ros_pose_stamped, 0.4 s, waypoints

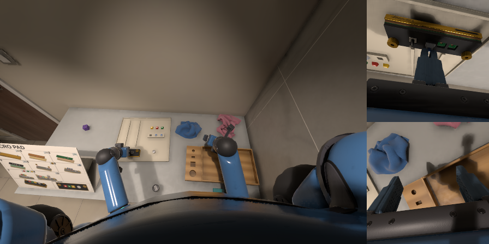R 385 -214 161, 49 -9 -87, -47 -86 -18, 94. L 451 284 54, 50 -7 -87, 14 99 0, 2. Base. Camera 100 -10 840, 53 -7 -84, -14 -99 0
right_pose: {position: {x: 0.3845, y: -0.2138, z: 0.1614}, orientation: {x: -0.931, y: 0.259, z: -0.258, w: 0.026}}
right_gripper: {position: 0.0940}
left_pose: {position: {x: 0.4514, y: 0.2837, z: 0.0535}, orientation: {x: 0.066, y: 0.964, z: -0.020, w: 0.259}}
left_gripper: {position: 0.0024}
base: {forward: 0.0000, left: 0.0000, turn_left: 0.000}

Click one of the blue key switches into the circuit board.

right_pose: {position: {x: 0.3840, y: -0.2138, z: 0.1619}, orientation: {x: -0.932, y: 0.257, z: -0.255, w: 0.027}}
left_pose: {position: {x: 0.4506, y: 0.2838, z: 0.0553}, orientation: {x: 0.061, y: 0.965, z: -0.018, w: 0.255}}
left_gripper: {position: 0.0000}
base: {forward: -0.0001, left: 0.0001, turn_left: 0.000}
